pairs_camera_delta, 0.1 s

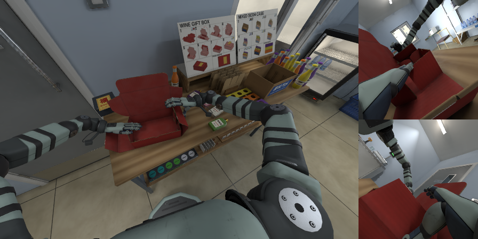R -22 -35 616, -72 58 38, -63 -31 -72, 81, tips 12 -31 89, 18 110 89, 3 110 91, -10 111 88. L -269 94 629, 40 67 63, -88 48 5, 24, tips 40 -88 64, 22 -120 82, 4 -129 86, -15 -122 82. Base. Camera 1367, 0 -62 -79

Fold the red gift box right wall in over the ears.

R: position x=-16 y=-2 z=-9 rotation rx=-1.1 ry=-2.4 rz=+1.9 thumb thumb_x=+1 thumb_y=+0 thumb_z=+0 index index_x=+0 index_y=+0 index_z=+0 middle middle_x=+0 middle_y=+0 middle_z=+1 ring ring_x=+0 ring_y=+0 ring_z=+0 | L: position x=+0 y=+8 z=+6 rotation rx=-1.8 ry=-0.4 rz=+0.1 grip=+1 thumb thumb_x=+0 thumb_y=+1 thumb_z=+1 index index_x=+0 index_y=+0 index_z=+0 middle middle_x=+0 middle_y=+0 middle_z=+0 ring ring_x=-2 ring_y=+2 ring_z=+2 | base forward=+0 left=+0 turn_left=+0.0
